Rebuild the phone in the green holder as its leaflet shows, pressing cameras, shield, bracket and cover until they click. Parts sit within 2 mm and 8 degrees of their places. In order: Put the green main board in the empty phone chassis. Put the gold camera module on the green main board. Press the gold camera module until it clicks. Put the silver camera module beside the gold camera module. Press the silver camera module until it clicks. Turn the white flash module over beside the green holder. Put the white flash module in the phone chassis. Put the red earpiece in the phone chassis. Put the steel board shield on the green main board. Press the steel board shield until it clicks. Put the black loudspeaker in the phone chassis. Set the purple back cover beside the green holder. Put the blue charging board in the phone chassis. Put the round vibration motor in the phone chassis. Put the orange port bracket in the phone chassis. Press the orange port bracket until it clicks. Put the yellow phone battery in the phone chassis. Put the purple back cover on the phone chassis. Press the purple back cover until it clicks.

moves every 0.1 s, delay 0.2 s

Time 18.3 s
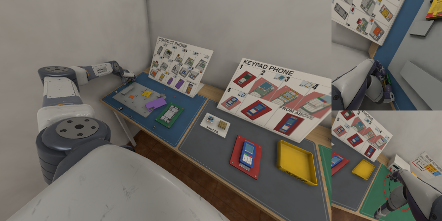C551 R639565230500600500562500578096t515488623i521606624m504606625r487607622l472604602e614565144 L429631433477594526424500434019t517477606i517431608m506457574r490460565l479461559e406558331 E539550

Lt500498499i500503499m500500497l500499498
Lr500499498
L500499500
L500494500
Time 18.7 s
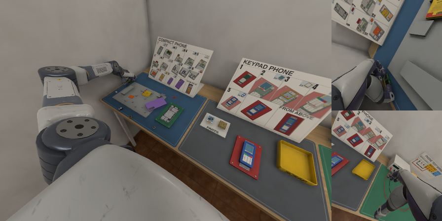C551 R639565230500600500562500578096t515488623i521606624m504606625r487607622l472604602e614565144 L429631433477594526424500434018t517477606i517430608m506456569r490460562l479460556e406558331 E539550

L500485500
L500474500
L503466498500501500500
L508467492500504500500
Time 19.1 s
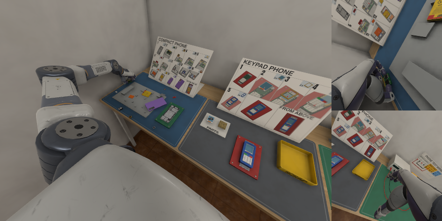C551 R639565230500600500562500578096t515488623i521606624m504606625r487607622l472604602e614565144 L429628432477594526425500434018t517477606i517430608m506457568r490459561l478460555e405556330 E539550

L515474486500507500500
L517485484500507500500
L517495484500507500500
L514500488500506500500
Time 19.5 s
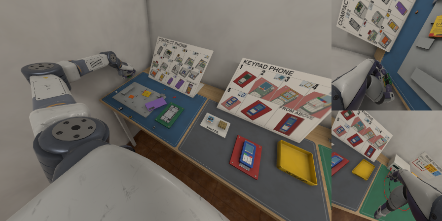C551 R639565230500600500562500578096t515488623i521606624m504606625r487607622l472604602e614565144 L433615429479594527421500439018t517477606i517430608m506457568r490459561l478460555e401552327 E539550

L509500492500504500500
hold
L501500499499501500500
hold
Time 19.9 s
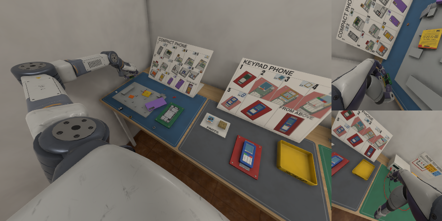C551 R639565230500600500562500578096t515488623i521606624m504606625r487607622l472604602e614565144 L438614424481594529416500445018t517477606i517430608m506457568r490459561l478460555e398551324 E539550

hold
hold
R500499500 L501501500
R500496500e500496500 Le501496501
